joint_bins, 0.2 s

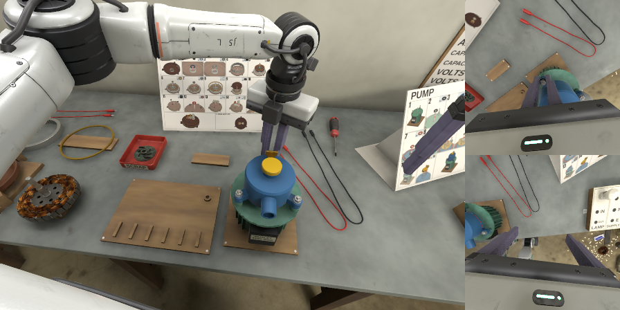R joints 102 57 -83 103 -80 105 -126, 441 -287 278, 0 0 -100, -11 -99 0, 128. L joints 100 10 -101 75 -78 84 43, 508 21 182, 0 0 -100, -34 -94 0, 18. Torso joints 373. Base. Head 15 48. Camera 146 21 560, 65 17 -74, 26 -97 0

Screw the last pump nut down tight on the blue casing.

128 128 128 128 128 128 128 255 131 130 124 130 132 125 214 36 128 128 128 128 128 128
